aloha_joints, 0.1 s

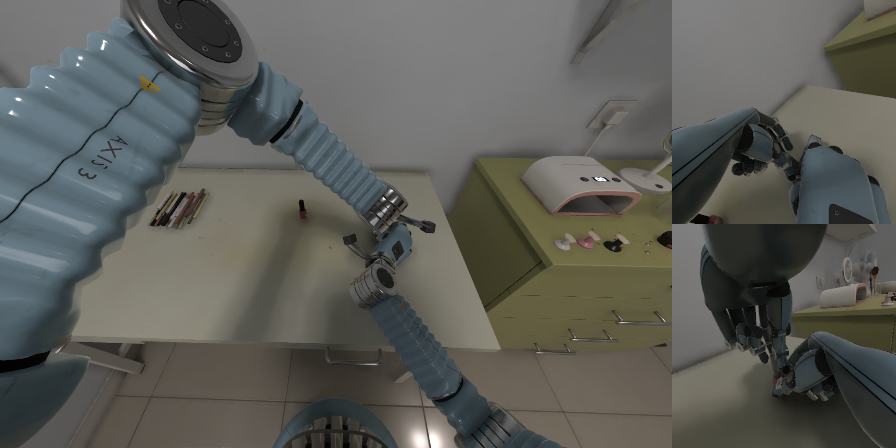R joints 15 12 -31 111 -46 -72 116, 573 -115 23, 66 39 -64, 57 -82 9, 0, tips 18 72 128, 16 107 128, 6 64 80, -10 64 58, -22 63 51. L joints 117 21 -119 98 42 -52 123, 580 -112 68, -1 -1 -100, -98 19 1, 30, tips 16 -64 128, 26 -110 128, 7 -111 127, -9 -62 68, -21 -60 62. Torso joints 305. Camera 154 2 509, 67 2 -74, 3 -100 0
[2.046, 0.364, -2.086, 1.715, 0.739, -0.912, 2.152, 0.28, 0.016, -0.064, 0.128, 0.026, -0.110, 0.128, 0.007, -0.111, 0.127, -0.009, -0.062, 0.068, -0.021, -0.060, 0.062, 0.266, 0.205, -0.541, 1.930, -0.800, -1.261, 2.017, 0.00, 0.018, 0.072, 0.128, 0.016, 0.107, 0.128, 0.006, 0.064, 0.080, -0.010, 0.064, 0.058, -0.022, 0.063, 0.051, 0.305]

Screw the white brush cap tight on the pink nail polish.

[2.043, 0.182, -2.024, 1.523, 1.061, -1.199, 2.247, 0.23, 0.017, -0.068, 0.127, 0.026, -0.110, 0.128, 0.007, -0.111, 0.127, -0.009, -0.063, 0.070, -0.020, -0.060, 0.062, 0.265, 0.205, -0.541, 1.923, -0.799, -1.257, 2.022, 0.00, 0.017, 0.090, 0.121, 0.020, 0.087, 0.122, 0.007, 0.064, 0.075, -0.010, 0.064, 0.058, -0.021, 0.063, 0.050, 0.306]
